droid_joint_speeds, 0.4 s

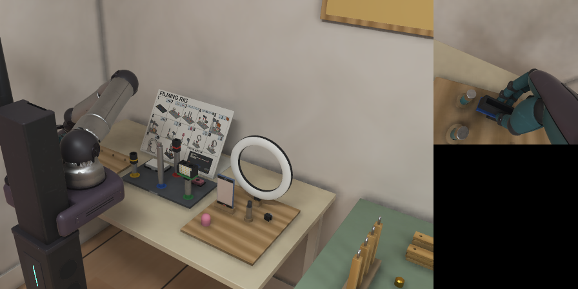R joints -21 76 52 85 77 -23 -131, 369 524 794, 0 0 -100, 28 96 0, 11, tips 14 32 125, 25 57 126, 6 59 125, -10 40 63, -21 39 57. Torso joints 703. Base. Camera -679 -1016 1781, 72 50 -47, 58 -81 2

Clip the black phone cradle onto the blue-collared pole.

[0.04, -0.05, 0.07, 0.03, 0.10, -0.06, -0.09, 1.00, 0.000, -0.002, -0.001, 0.000, 0.000, 0.000, 0.000, 0.000, 0.000, 0.000, 0.000, -0.007, -0.001, 0.000, -0.004, 0.002, 0.000, 0.000, 0.000]
